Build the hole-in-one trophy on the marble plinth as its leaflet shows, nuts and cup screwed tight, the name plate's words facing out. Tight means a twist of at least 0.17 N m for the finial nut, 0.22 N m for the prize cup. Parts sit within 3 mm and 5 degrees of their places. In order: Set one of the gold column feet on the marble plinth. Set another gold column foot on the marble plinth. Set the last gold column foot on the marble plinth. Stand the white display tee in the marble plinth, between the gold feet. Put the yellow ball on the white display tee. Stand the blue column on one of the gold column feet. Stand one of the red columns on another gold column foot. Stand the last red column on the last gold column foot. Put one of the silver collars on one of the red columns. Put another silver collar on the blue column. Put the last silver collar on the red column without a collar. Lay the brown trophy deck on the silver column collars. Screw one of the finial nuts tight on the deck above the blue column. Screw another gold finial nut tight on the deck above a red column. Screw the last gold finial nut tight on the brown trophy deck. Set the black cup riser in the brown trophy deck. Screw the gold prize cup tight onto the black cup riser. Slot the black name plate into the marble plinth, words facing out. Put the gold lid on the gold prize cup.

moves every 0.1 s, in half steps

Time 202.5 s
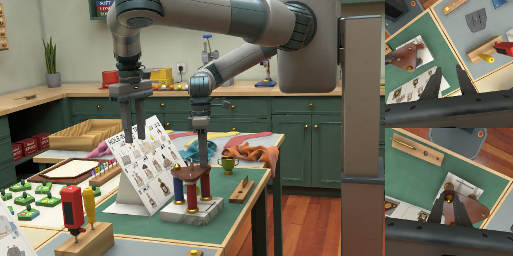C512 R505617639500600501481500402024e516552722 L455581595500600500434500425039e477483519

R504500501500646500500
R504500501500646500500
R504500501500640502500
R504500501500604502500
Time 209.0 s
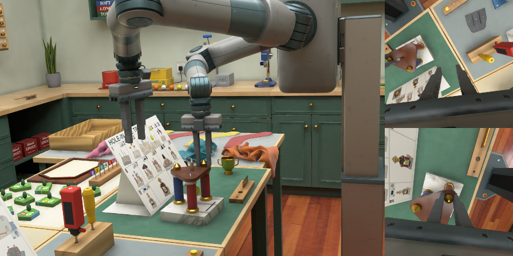C512 R505617639500600500594500467025e509534722 L455581595500600500434500425039e477483519

R504500503500640500500e519550506
R504500501500632500500
R504500501500598500500
hold
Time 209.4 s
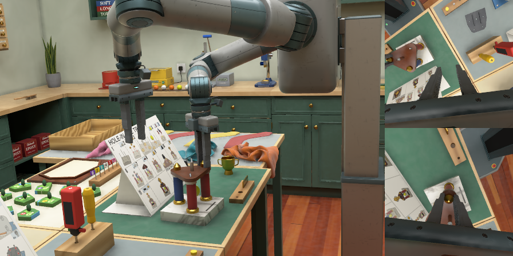C512 R505617639500600500554500416024e511542723 L455581595500600500434500425039e477483519

R504500501500524500500
hold
hold
hold
hold
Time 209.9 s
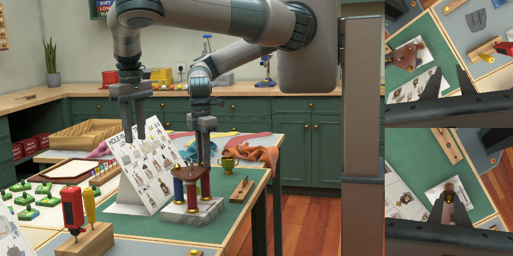C512 R505617639500600500549500413024e512543723 L455581595500600500434500425039e477483519

R504500501500528500500
R504500501500554500500
R504500501500578500500
R504498501500582502500
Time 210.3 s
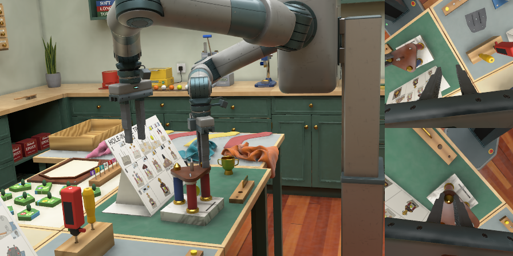C512 R505617639500600501524501403025e513545723 L455581595500600500434500425039e477483519

R502498500500564502500
hold
hold
hold
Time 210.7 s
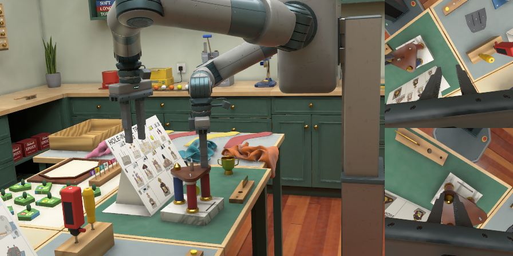C512 R505617639500600500503500400024e515549723 L455581595500600500434500425039e477483519

hold
hold
R502498500500528500500
R502498500500556500500
R502498500500578500500
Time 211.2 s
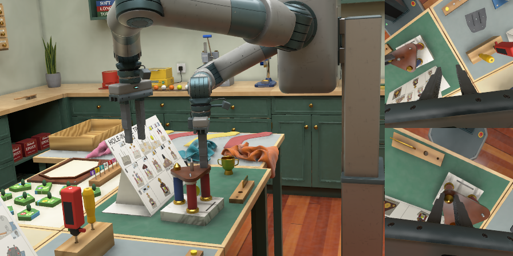C512 R505617639500600501487501401024e515550723 L455581595500600500434500425039e477483519

R504498501500582500500
R504500501500562500500
hold
R502500500500516502500
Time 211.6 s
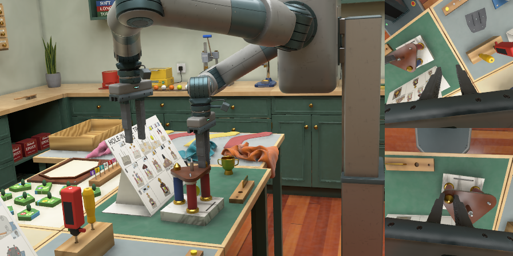C512 R505617639500600500457501410024e518555722 L455581595500600500434500425039e477483519

hold
hold
hold
R502500502500528500500
R502500502500556500500
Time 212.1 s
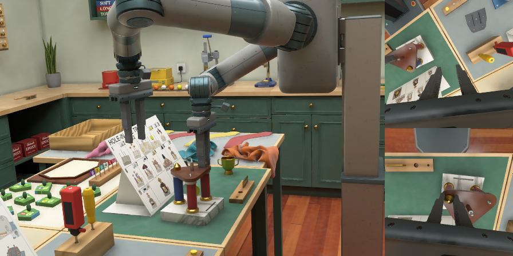C512 R505617639500600500454500411024e518556722 L455581595500600500434500425039e477483519

R504500501500578500500e517530495
R504500501500582500500
R504500501500562500500
hold
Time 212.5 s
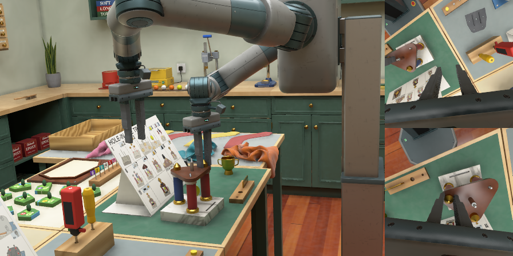C512 R505617639500600500423500437024e521560721 L455581595500600500434500425039e477483519

R504498503500516500500
hold
hold
hold
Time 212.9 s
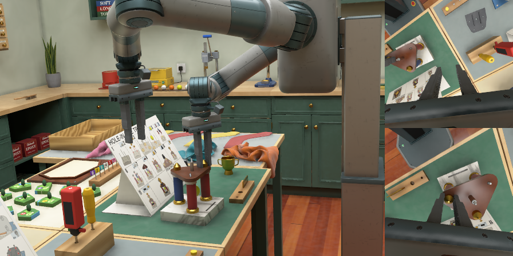C512 R505617639500600500418500442024e521561721 L455581595500600500434500425039e477483519

R504498503500528500500
R504498503500554500500
R504498503500578500500
R504500503502582500500
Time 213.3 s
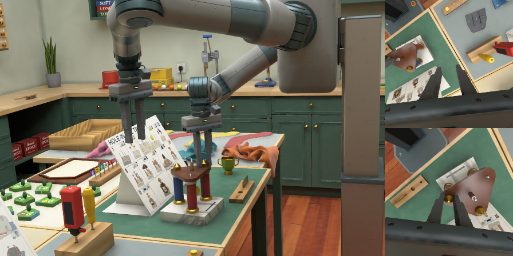C512 R505617639500600500408500461025e523564720 L455581595500600500434500425039e477483519

R504500503502564500500
hold
hold
hold
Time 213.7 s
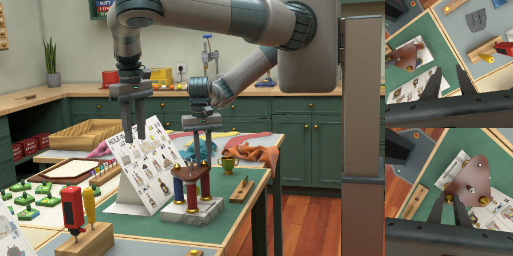C512 R505617639500600500401500487024e526568719 L455581595500600500434500425039e477483519

hold
hold
R504500501500500500510
R504500501500492500509
R504498501500454500500
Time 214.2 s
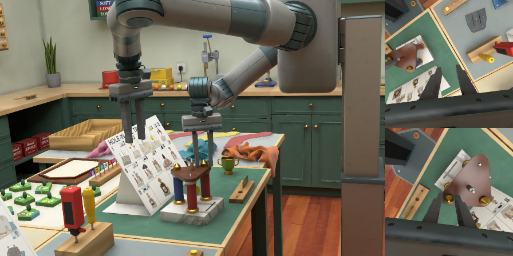C512 R505617639500600501401500487034e526568719 L455581595500600500434500425039e477483519

R502498500500412500500
R502498500500376500500
R502498500500360500500
R502498500500354498500
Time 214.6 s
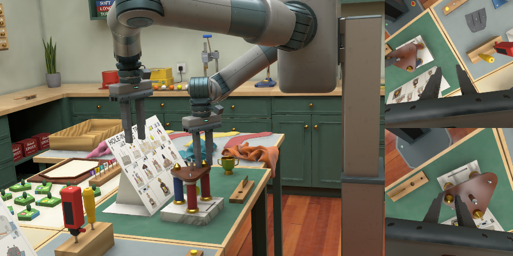C512 R505617639500600501422500437033e521561721 L455581595500600500434500425039e477483519

R504498501500352498500
R504498501498352498500e463430511
R504498501498352500500
R504498503498352500500
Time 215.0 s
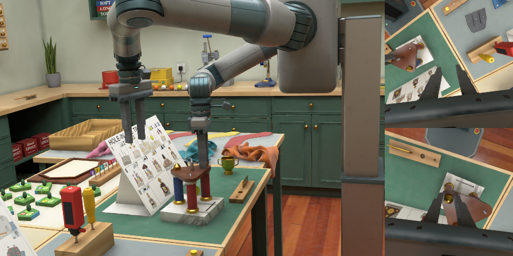C512 R505617639500600501492501400033e515550723 L455581595500600500434500425039e477483519

R504498503500352500500
R502498502500352500500
R502498500500360500500
R502498500500398500500
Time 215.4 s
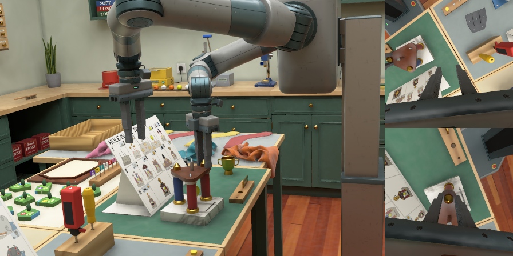C512 R505617639499600500566501425033e511541723 L455581595500600500434500425039e477483519

R504498501500442498500
hold
hold
hold
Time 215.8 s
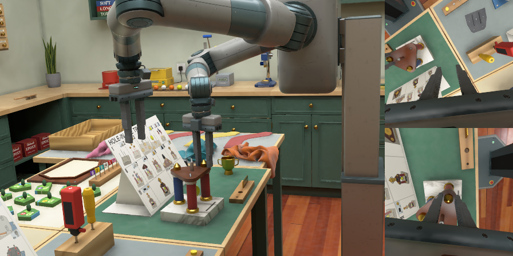C512 R505617639500600501583500444033e510538722 L455581595500600500434500425039e477483519

hold
R502498500500500502467
R502500500500504502500
R502500502500528500500
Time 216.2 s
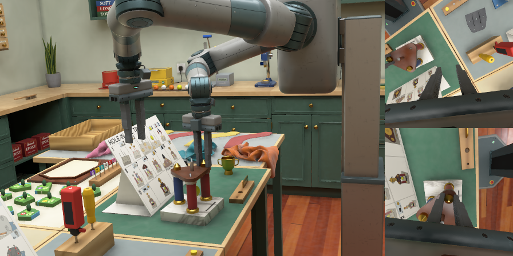C512 R505617639500600501583501444024e510538722 L455581595500600500434500425039e477483519

R504500501500554500500e507516503
R504500501500576500500
R504498501500582502500
R504498501500562500500
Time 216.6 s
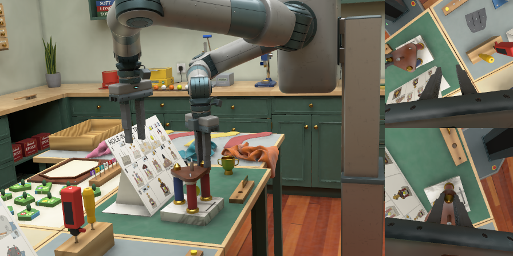C512 R505617639500600501556501417024e511541722 L455581595500600500434500425039e477483519

R504498501500538500500
hold
hold
hold
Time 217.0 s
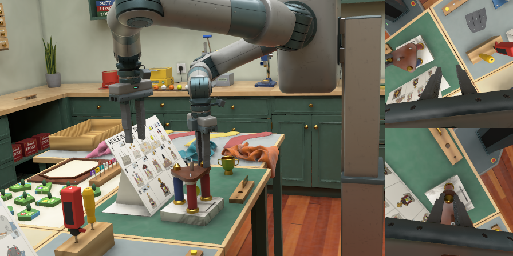C512 R505617639500600501547501412024e512543723 L455581595500600500434500425039e477483519

hold
R504498501498528502500
R504498501498556502500
R504498501500578502500
R504500501500584500500
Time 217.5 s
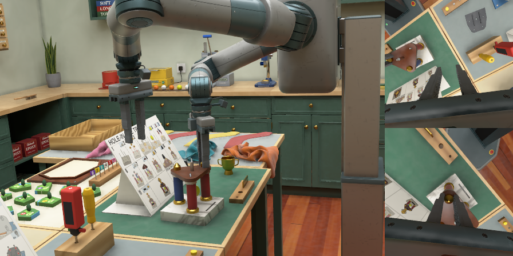C512 R505617639500600500527500404025e513546723 L455581595500600500434500425039e477483519

R502500500500562500500
R502500500500536500500
hold
R502500500500506500500
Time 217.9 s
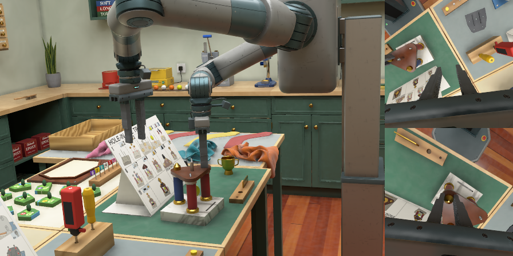C512 R505617639500600501501501400024e515549723 L455581595500600500434500425039e477483519

hold
hold
R502500500500528500500
R502500500500556500500
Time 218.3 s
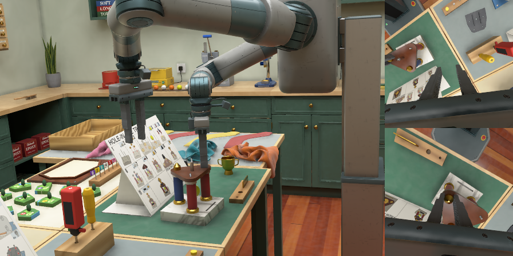C512 R505617639500600501498501400024e515549723 L455581595500600500434500425039e477483519

R502500500500578500500
R504500501500584502500
R504498501500564502500
Re506512501
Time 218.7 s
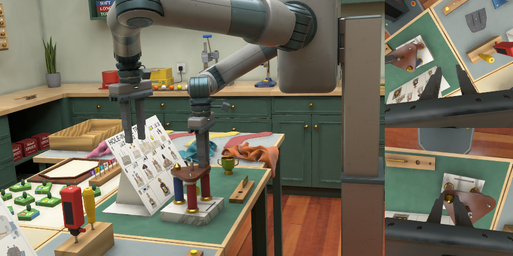C512 R505617639500600500459500409025e518555722 L455581595500600500434500425039e477483519

R502498500500516500500
hold
hold
hold
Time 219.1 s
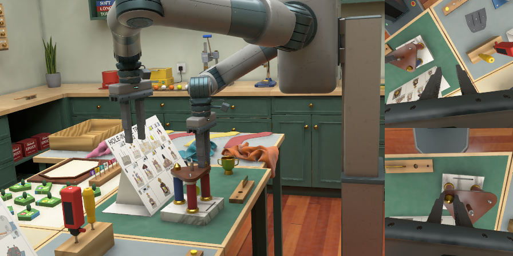C512 R505617639500600500453500412024e518555722 L455581595500600500434500425039e477483519

R502498502500528500500
R502498502500556500500
R504498501500578500500
R504500501500582502500
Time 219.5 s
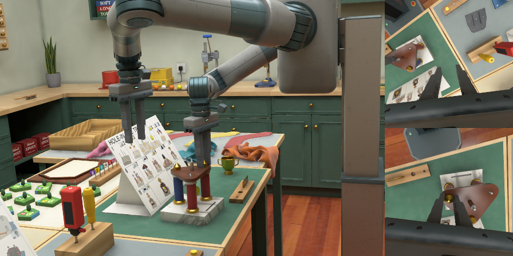C512 R505617639500600500431501428025e519558722 L455581595500600500434500425039e477483519

R504500501500562502500
hold
hold
hold
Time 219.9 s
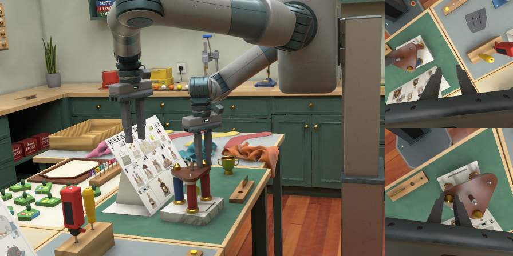C512 R505617639500600500417500444024e522562721 L455581595500600500434500425039e477483519

hold
hold
R502500502500528500500
R502500502500556500500
R504500503500578500500
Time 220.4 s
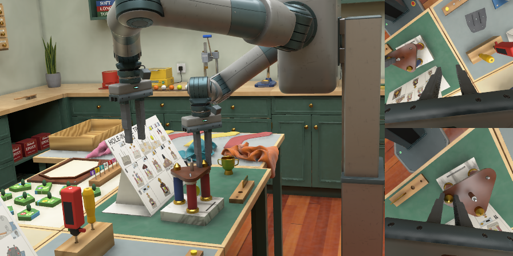C512 R505617639500600500409500458024e522563721 L455581595500600500434500425039e477483519

R504500501500582500500
R504500501500564500500
hold
hold
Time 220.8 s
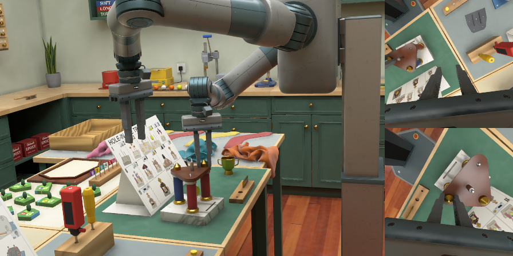C512 R505617639500600500401500489024e526568719 L455581595500600500434500425039e477483519

hold
hold
hold
R504498501500500500510
R504498501500492500509
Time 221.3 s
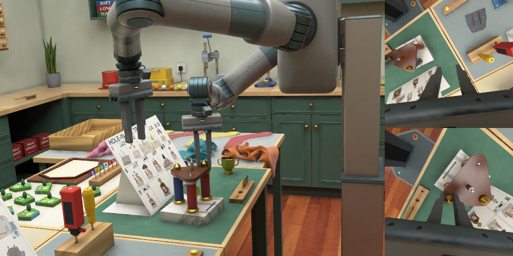C512 R505617639500600500401500490034e526569719 L455581595500600500434500425039e477483519

R504498501500454500500e482472509
R502498500500410500500
R502498502500374500500
R502498502500356500500
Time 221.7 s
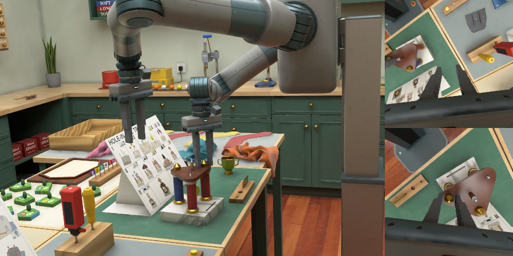C512 R505617639500600500416500446033e522563720 L455581595500600500434500425039e477483519

R502498500500350500500
R502500500500348500500
R504500501500348498500
R504500501500348498500
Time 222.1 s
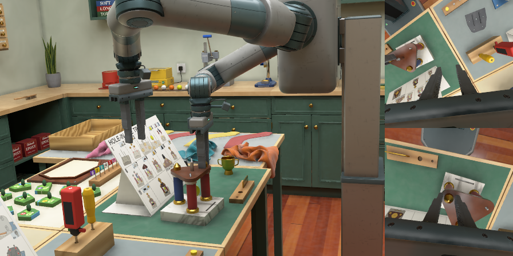C512 R504617639500600501483501402033e516553722 L455581595500600500434500425039e477483519

R506500501500348498500e469432504
R506500501500348500500
R506500503500348500500
R506500503500348500500
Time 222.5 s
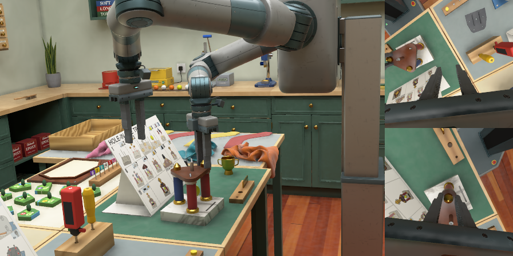C512 R505617638499600500561501421033e512542723 L455581595500600500434500425039e477483519

R503500505500348498500
R504500503500356498500
R504500503500394500500
hold
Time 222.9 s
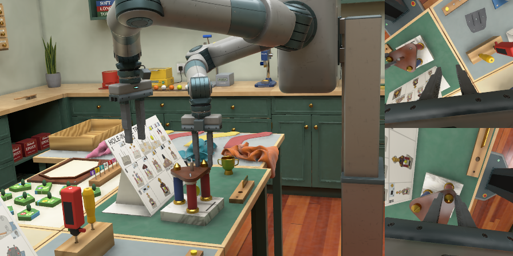C512 R505617639500600500598500480033e508534722 L455581595500600500434500425039e477483519

R504500503500476500500
hold
hold
hold
hold
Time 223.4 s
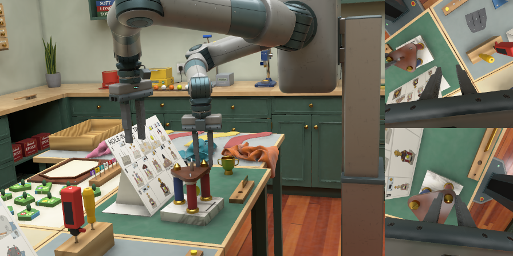C512 R505617639500600500599500487033e508533722 L455581595500600500434500425039e477483519

R502500502500500500467
hold
hold
hold
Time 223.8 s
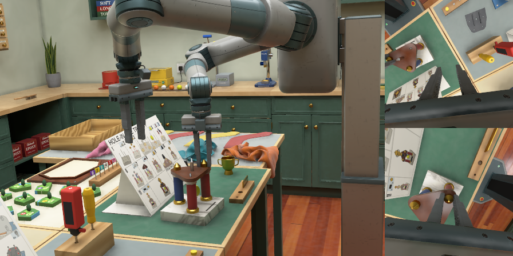C512 R505617639500600500599500487024e508533722 L455581595500600500434500425039e477483519

R502500500500526500500
R502500500500570500500e507522503
R502500500500614500500
R502500500500640502500
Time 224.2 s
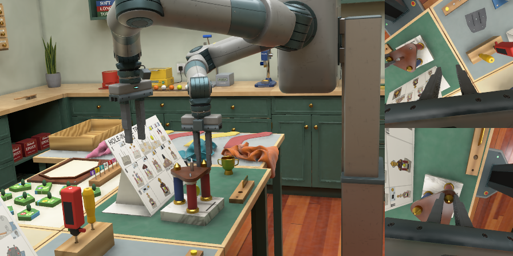C512 R505617639500600500592500461024e509535722 L455581595500600500434500425039e477483519

R502500500500634502500
R504500501500608502500
R502500500500580500500
R504500501500562500500
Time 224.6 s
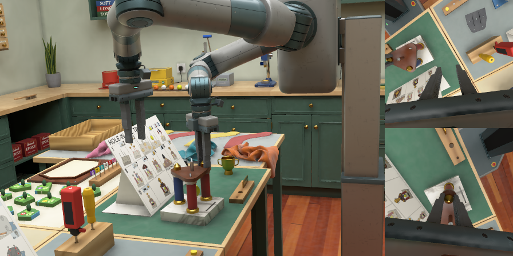C512 R505617639500600500552500414024e512542723 L455581595500600500434500425039e477483519

R502500500500556500500
R502500500500554500500
R502500500500552500500
R502500500500552500500
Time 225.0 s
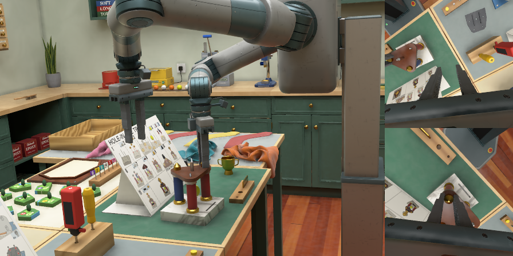C512 R505617639500600500525500403024e513546723 L455581595500600500434500425039e477483519

R502500500500552502500
R502500500500552502500
R502500500500552500500
R502500500500552500500e507516497
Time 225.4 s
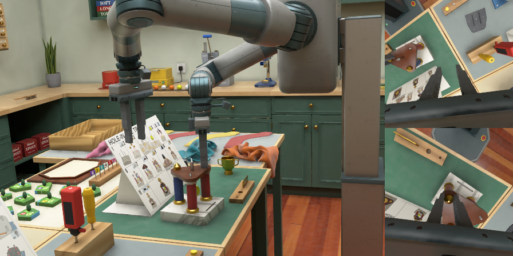C512 R505617639500600500498500400024e515550723 L455581595500600500434500425039e477483519

R502500500500544500500
hold
R502500500500514500500
hold
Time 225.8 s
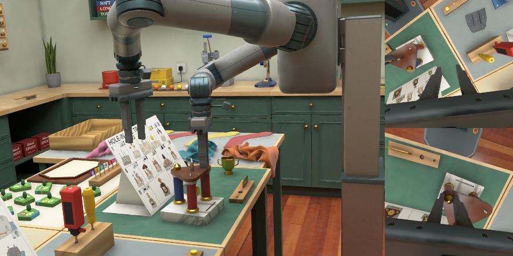C512 R505617639500600500480500402024e516551723 L455581595500600500434500425039e477483519

hold
hold
R502500500500502500521
hold
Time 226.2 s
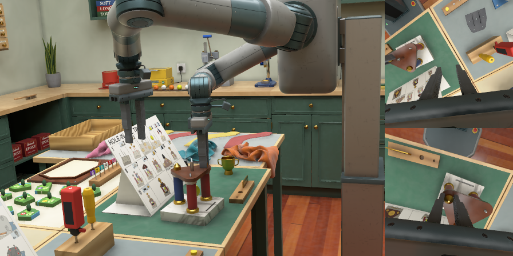C512 R505617639500600500479500402037e516551723 L455581595500600500434500425039e477483519

R502500500
hold
R502488502
R502468502
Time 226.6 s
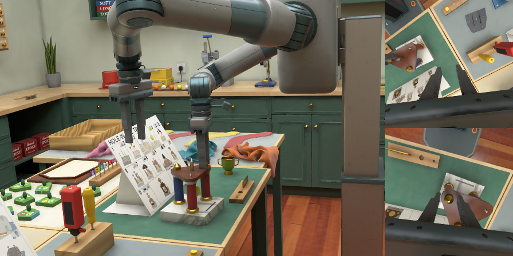C512 R505617639500600500478500402045e516551723 L455581595500600500434500425039e477483519

R498432510502494502500 L504486503500498500500
R494392521502488502500 L507464503500496500500
R486368544502476502500 L525452519500478500500
R476364573499462504500 L555458545500450500500
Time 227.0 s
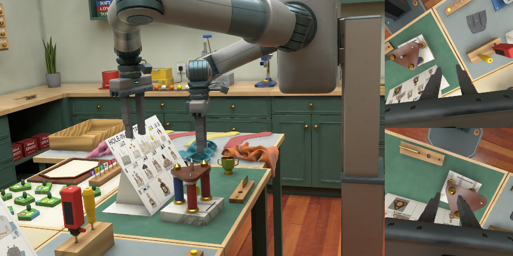C512 R503601642499600501485500401045e513543725 L456577596500600500438500421039e477481519

R467382600499448504500 L583484570500424500500e473476558
R460408617499440506500 L596516585500410500500e461486580
R457432624501436506500 L601540590500404500500e453498597
R456450626501436506500 L602556588500402500500e450516605
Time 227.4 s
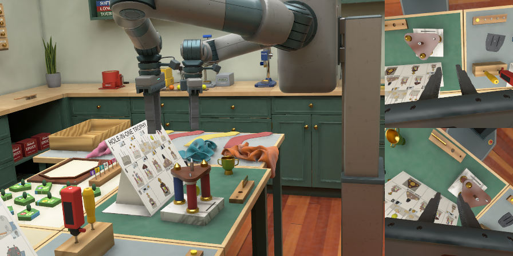C512 R497587660496600499517500402045e516528741 L471579609499600500481500402039e473478529

R457458624499434506500 L602560584500402500500e448550604
R455462622499434506500 L602560584500402500500e448584602
R457464624497434506500 L602560584500402498500e452626593
R454462628497432506500 L606562589502400500500e458664596
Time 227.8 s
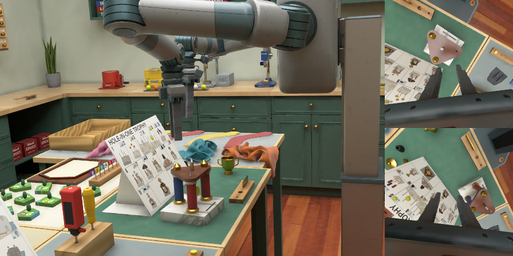C512 R489581680493600496551500414045e526521758 L486589622500600499533499406039e464488545

R453460634497430506500 L609566592502396500500e473692603
R452460638497426506500 L604578588502400500500e486686605
R452458640495424505500 L589596578502412500500
R452458640495424505500 L565598555502436500500
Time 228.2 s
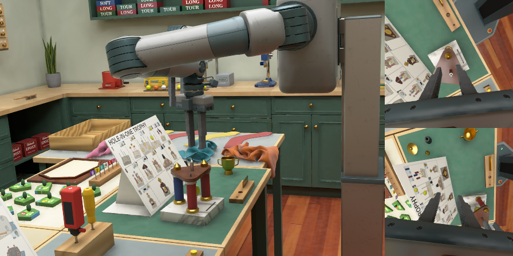C512 R481575701494599491581500441045e539515771 L501602636500600499576500435039e461516562

R452458640493424505500 L539586532502462500500
R452460639493424505500 L520558512
R452462639493424505500
R452482638493424503500
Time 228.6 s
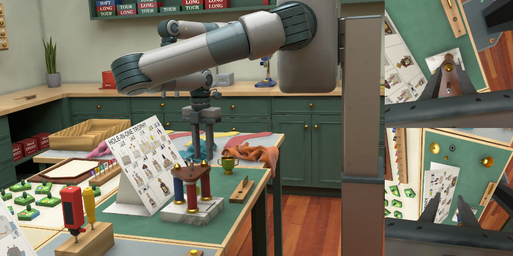C512 R473569724497599484598500478045e548512777 L505611639500600500583500444039e462528568

R454508638493424503500
R459552621496432501500
R470598596496446501500
R480638563500464500500
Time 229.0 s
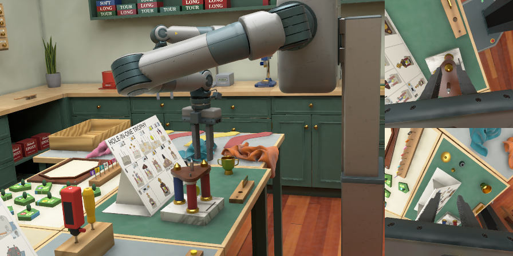C512 R467577743503598480599500513045e548514777 L505611639500600500583500444039e462528567

R489660535
R495670513
R500674502
R503674496502498502500
